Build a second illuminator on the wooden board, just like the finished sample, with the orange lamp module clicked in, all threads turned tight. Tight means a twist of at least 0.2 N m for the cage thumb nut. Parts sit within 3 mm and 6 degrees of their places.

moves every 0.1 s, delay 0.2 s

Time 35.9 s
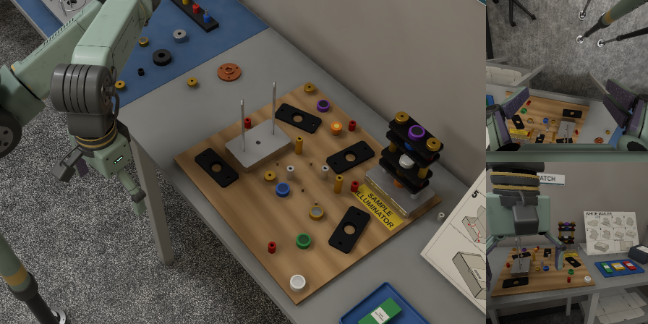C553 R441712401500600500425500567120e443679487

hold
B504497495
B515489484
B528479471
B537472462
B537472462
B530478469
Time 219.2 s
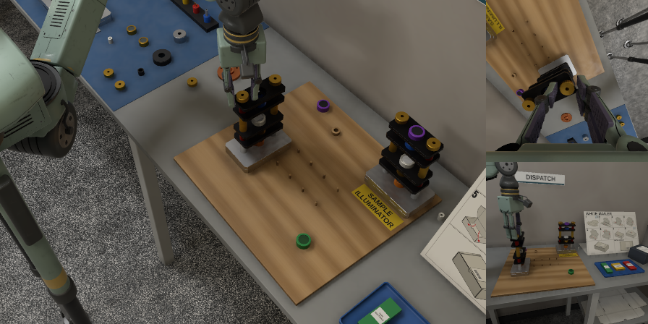C553 R495719463500600500403500476034e425676517

R500500500500445500500e499498500
R500500500500444500500e500500500
R499500500500444500500e499498499
R500500500500446500500e500500500
R500500501500445500500e502503501
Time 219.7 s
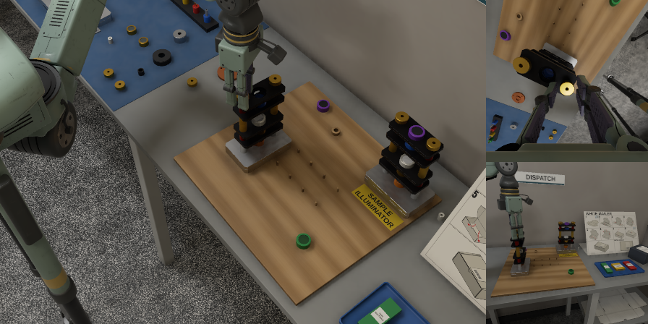C553 R495719463500600500465500406034e425676517

R500500500500446500500e501502501
R500500500500445500500e500501500
R500500500500445500500e500500500
R500500500500445500500e499498499
R500500500500445500466e500500500
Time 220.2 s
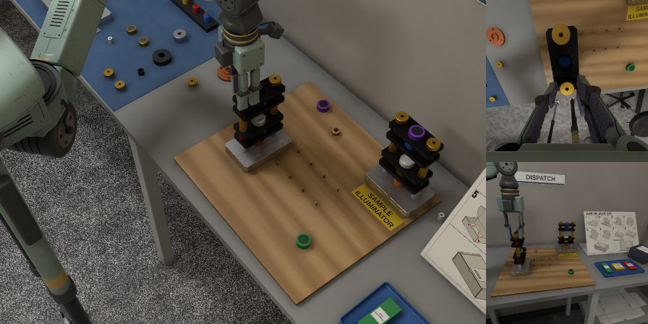C553 R495719464500600500557500418034e425676517

R500500500500445500500e499499500
R500500500500450500500e501501501
R500500500500467500500
R500500499500491500500
R500500499500520500500e507513504
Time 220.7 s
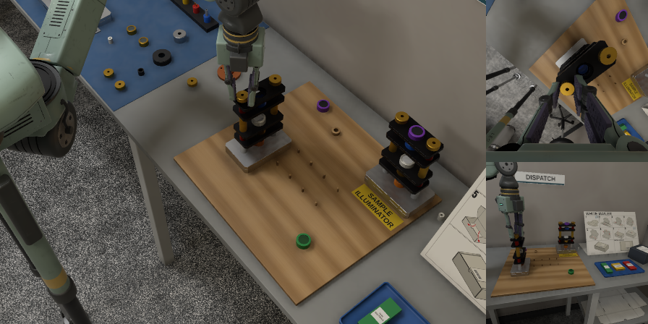C553 R495719464500600500600500496025e425676517

R500500500500545500500e510520506
R500500500499558500500
R500500499499559500500e510519504
R500500499500558500500e507512502
R500500499500560500500e502504501
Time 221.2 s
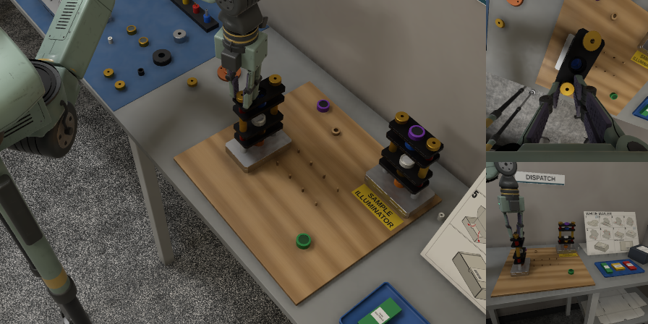C553 R495719464500600500582500443024e428682519

R500500500500560500500e500499500
R500500500500560500500e499498500
R499500500500560500500e499498499
R499500500500559500500e499498499
R499500500500559500500e501501500
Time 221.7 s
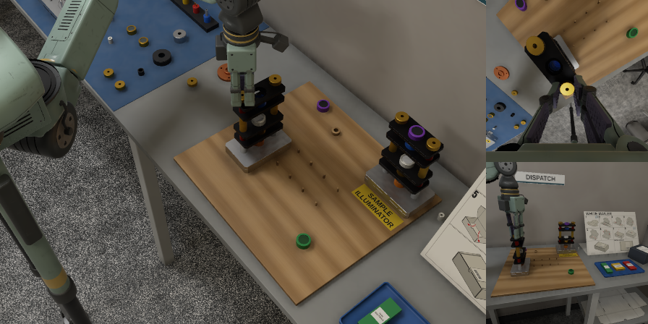C553 R496719464500600500491500400024e430685520

R499500500500558500500e500499500
R499500500500558500500e501501500
R499500500500559500500e500501500
R500500500501560500500e500500500
R500500500501560500500e502502500
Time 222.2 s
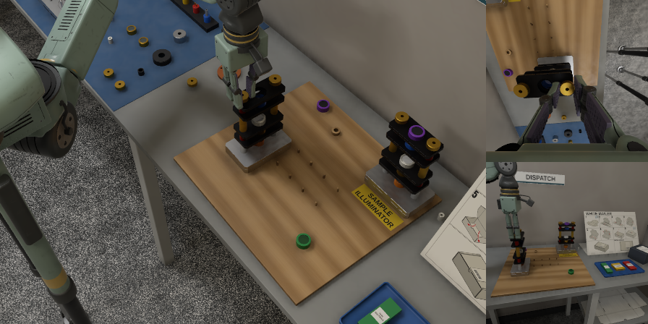C553 R496719463500600500415500448024e430685520

R500500500500559500500e500500500
R500500501500559500500e499501501
R500500501500560500500e499499500
R500500501500559500500e497496500
R500501500500559500500e499499500
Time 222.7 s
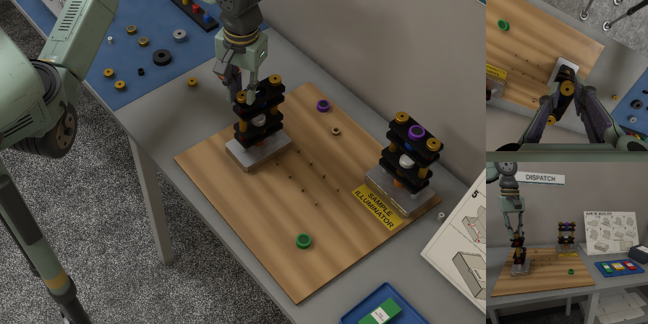C553 R495719463500600500418500557024e430685520

R500501500500559500500e500500500
R500501500500559500500e503506501
R500501500500555500500e500502501
R500501500500536500500
hold
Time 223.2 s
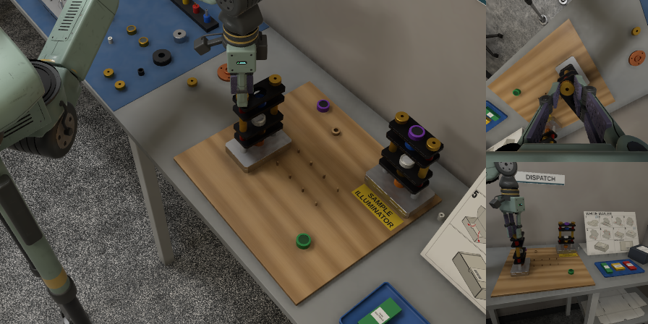C553 R495719463500600500498500600024e430685520

hold
hold
R501500500500500500510
hold
hold
hold
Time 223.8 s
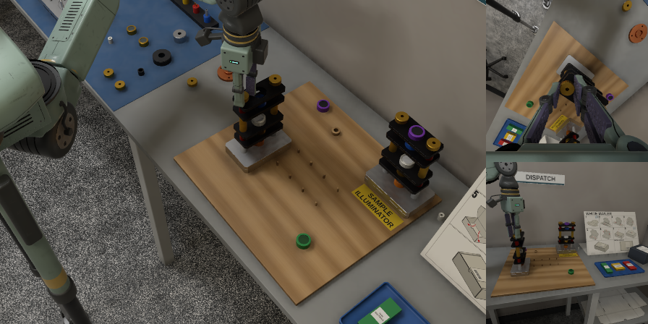C553 R495719463500600500529500596024e430686520

hold
hold
R500499500500487500500
R500499500500465500500e489482497
R500500500500448500500
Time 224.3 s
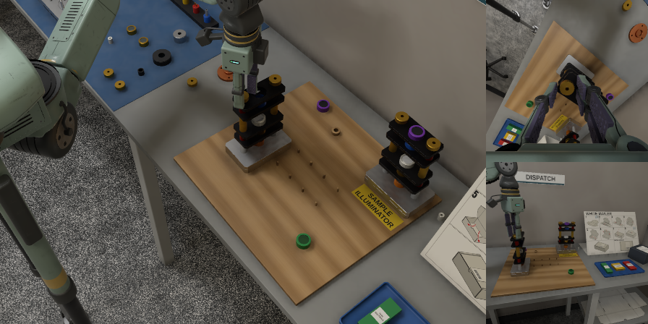C553 R496720463500600500528500596034e430686520

R500500500500442500500
R500500500500442500500e491486496
R500500500500441499500e498499500
R500500500500440500500e498499500
R500500500500441500500e499499500
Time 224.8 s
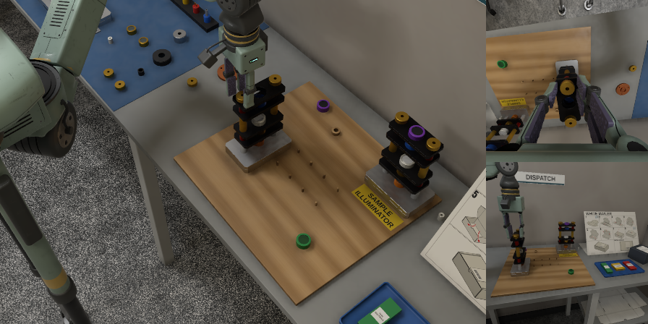C553 R495719463500600500441500580034e425676517

R500500500500441500500e501503501
R500500500500440500500e499499500
R500500501500440500500e499499500
R500499500500441500500e501502501
R500500500500441500500e500500500
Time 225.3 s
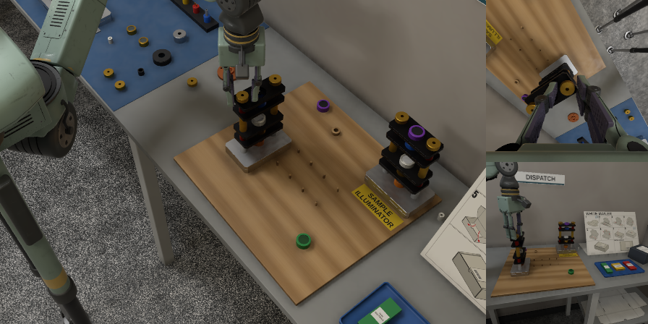C553 R496719464500600500401500488034e425676517

R500500500500442500500e499499500
R500500500500441500500e501503501
R500500500500441500500e499500500
R500500500500441500500e499499500
R500500500500440500500e501502501
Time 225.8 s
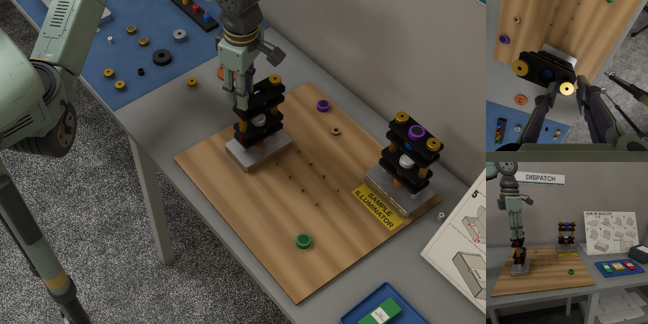C553 R495719463500600500460500408034e425676517

R500500500500441500500e499499500
R500501500500440500500e499498499
R499500500500440500500e501502501
R500500500500442500500e500500500
R500500500500442500466e500499499
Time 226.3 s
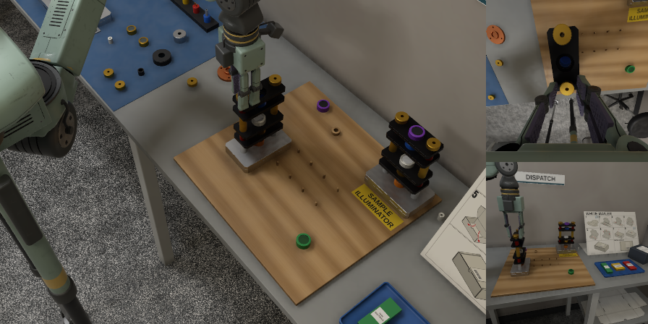C553 R495719463500600500560500420034e425675517

R500500500500442500500e500500500
R500500500500453500500e502503501
R500500500500474500500
R500500500500505500500
R500500500500534500500
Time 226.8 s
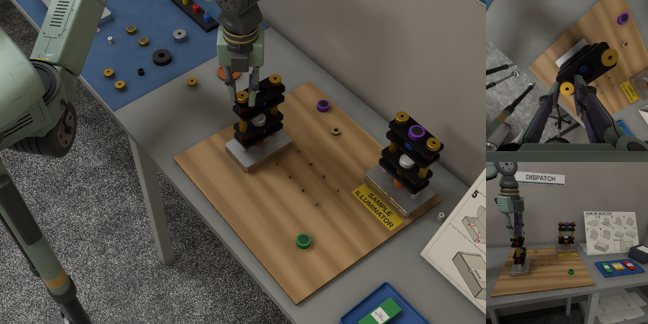C553 R495719464500600500600500500024e425676517

R500500500500552500500e515527507
R500500500500558500500e513522505
R500500500500559500500e506512503
R500500500500560500500e502504501
R500500500500559500500e499498499
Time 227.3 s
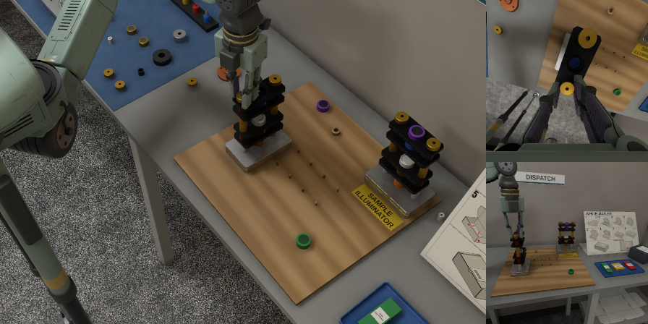C553 R495719464500600500583500444024e429684520

R500500500500559500500e499497499
R500500500500560500500e501501500
R500500500500559500500e501500500
R500500500500558500500e502502500
R500500500500559500500e499499500
